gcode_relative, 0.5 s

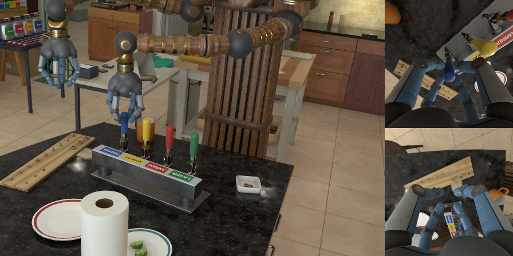R 782 -472 302, 0 0 -100, -49 87 0, 42, tips 0 -31 179, 31 0 179, 1 31 178, -31 0 179. L 783 -171 227, 0 0 -100, -2 100 0, 35, tips 0 27 178, 27 0 178, 0 -27 178, -27 -1 178. Base. Camera 2074 653 860, -85 -36 -40, -42 90 8

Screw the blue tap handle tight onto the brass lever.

T2 G91 G1 X0.1 Y0.0 Z-0.4 A-0.2 B0.1 C51.3 S34.7
